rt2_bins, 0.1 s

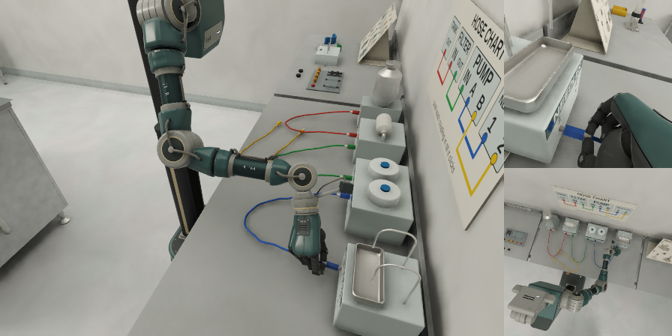R 568 -450 40, 43 -3 -90, -9 -100 0, 0, tips 17 38 106, 19 54 107, 6 45 63, -11 43 55, -22 42 51. Base. Camera 544 -885 687, -25 73 -64, 95 32 -2

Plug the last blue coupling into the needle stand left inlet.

0 128 128 128 128 128 128 255 128 128 128 128 128 128 128 128 128 128 128 128 128 128 128 128 128 128
